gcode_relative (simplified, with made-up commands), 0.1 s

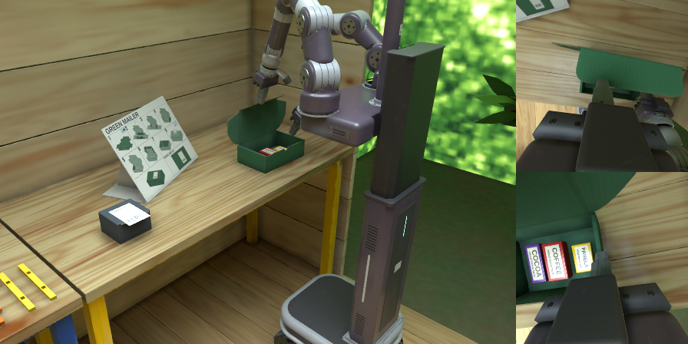R 435 -158 95, 50 0 -87, 1 -100 1, 0. L 459 27 276, 30 0 -95, 1 -100 0, 0. Base. Camera -742 1306 826, 62 -65 -45, -72 -69 1

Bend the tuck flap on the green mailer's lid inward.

T1 G91 G1 X0.0 Y0.0 Z0.0 A0.0 B0.0 C0.0 S0.7
T2 G91 G1 X-1.1 Y-0.4 Z-14.1 A-2.4 B1.1 C-0.6 S0.1
